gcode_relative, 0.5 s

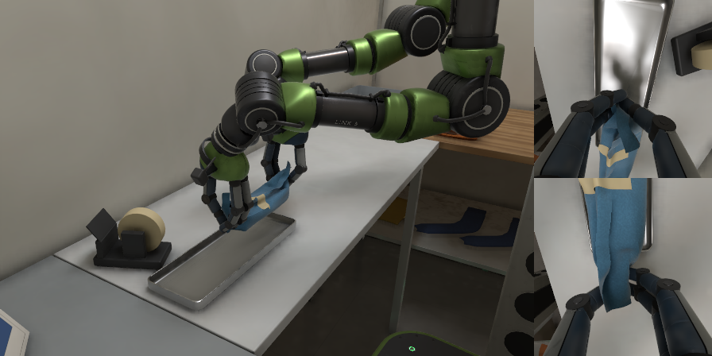R 376 246 80, -1 12 -99, 99 10 0, 0, tips 0 -6 145, 12 8 146, -12 4 147. L 355 452 80, 0 0 -100, 99 10 0, 0, tips 0 3 146, 12 -3 147, -12 -9 147. Base. Camera -134 973 470, 56 -73 -39, -79 -61 1

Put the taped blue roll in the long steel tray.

T1 G91 G1 X0.3 Y0.0 Z-0.2
M100 (base) -0.8 10.1 0.0
